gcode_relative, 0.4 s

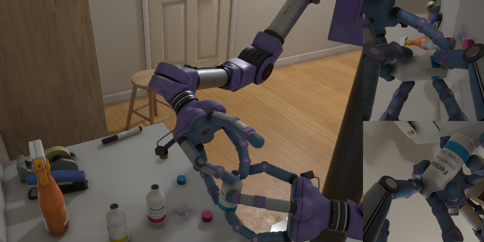R 769 -133 168, 33 86 -39, -94 35 -2, 11, tips 0 -14 179, 115 0 177, 1 17 178, -115 0 177. L 767 -124 105, 34 -94 -3, -67 -22 -71, 53, tips 0 35 178, 38 1 179, -2 -38 179, -38 -1 178. Camera 1252 100 623, -68 -51 -53, -60 80 -1

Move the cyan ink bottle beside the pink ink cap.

T1 G91 G1 X0.0 Y0.0 Z0.0 A0.0 B0.0 C0.0 S0.5
T1 M100 (middle) -1.1 0.0 0.0
T2 G91 G1 X0.0 Y0.0 Z0.0 A0.0 B0.0 C0.0 S55.9
T2 M100 (thumb) 0.0 6.6 1.9
T2 M100 (index) 12.5 1.9 3.7
T2 M100 (middle) -1.8 -12.4 4.0
T2 M100 (ring) -8.8 -1.7 2.5
